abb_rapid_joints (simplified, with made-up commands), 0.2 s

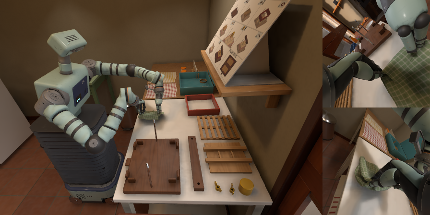R joints 60 35 -30 113 91 -102 37, 503 -41 856, 0 0 -100, 50 86 1, 0, tips 11 31 106, 16 41 105, 3 42 106. L joints 91 28 -60 62 118 -75 -15, 616 -39 857, -1 0 -100, -14 99 0, 0, tips 13 -34 105, 18 -45 106, 4 -37 103. Torso joints 148. Base. Camera 735 -903 1455, -10 83 -55, 99 6 -8
T_ROB_R: MoveAbsJ [59.6,34.9,-30.4,113.1,90.5,-102.2,36.8], v10, fine, tool0;
T_ROB_R: g_MoveTo 0.0;
T_ROB_R: Set_thumb [11.5,30.7,106.3];
T_ROB_R: Set_index [16.0,41.5,105.2];
T_ROB_R: Set_middle [3.4,42.4,106.2];
T_ROB_L: MoveAbsJ [91.5,28.3,-60.0,61.9,118.2,-75.3,-14.7], v10, fine, tool0;
T_ROB_L: g_MoveTo 0.0;
T_ROB_L: Set_thumb [13.2,-34.4,104.9];
T_ROB_L: Set_index [17.7,-45.4,106.4];
T_ROB_L: Set_middle [4.3,-37.3,103.2];
Set_torso [148.4];
Set_base [0.0,0.0,0.0];

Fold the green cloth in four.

T_ROB_R: MoveAbsJ [53.1,37.8,-26.8,114.5,90.6,-100.5,30.5], v300, fine, tool0;
T_ROB_R: Set_thumb [14.4,51.6,98.8];
T_ROB_R: Set_index [16.4,30.8,101.0];
T_ROB_R: Set_middle [4.1,36.8,103.2];
T_ROB_L: MoveAbsJ [91.8,21.4,-61.0,55.4,115.1,-71.9,-16.7], v300, fine, tool0;
T_ROB_L: Set_thumb [14.1,-50.7,98.5];
T_ROB_L: Set_index [16.6,-32.3,101.4];
T_ROB_L: Set_middle [3.8,-37.3,103.1];
Set_base [-0.1,-0.1,0.0];
